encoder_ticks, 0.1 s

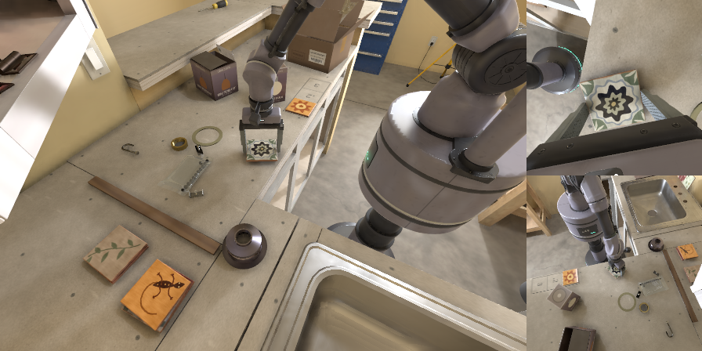R joints -17 51 98 -9 35 70, 490 145 943, 0 0 -100, 88 48 0, 101. Torso joints 272. Camera 218 650 1472, 30 -58 -76, -88 -47 0
1849,2633,3167,1945,2447,2840,101,272

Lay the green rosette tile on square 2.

1857,2596,3188,1940,2467,2827,91,272
